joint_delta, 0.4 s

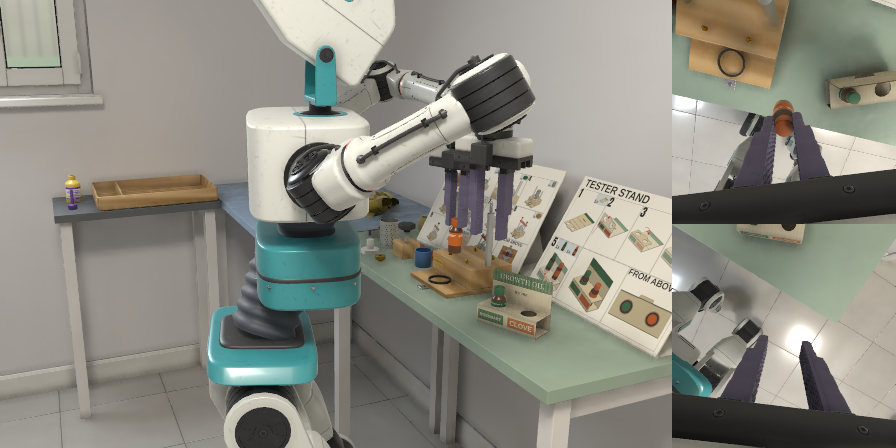R joints 129 41 -104 118 -59 87 -145, 353 -145 258, 1 1 -100, 61 -80 0, 40. L joints 120 40 -108 115 112 -83 108, 386 154 197, 0 0 -100, 61 -79 -1, 21. Torso joints 341. Base. Camera -65 -1297 587, 12 96 -26, 99 -13 0

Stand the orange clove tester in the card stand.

R534557514517531553478500 L482335520351530510513479 T499 B500500500
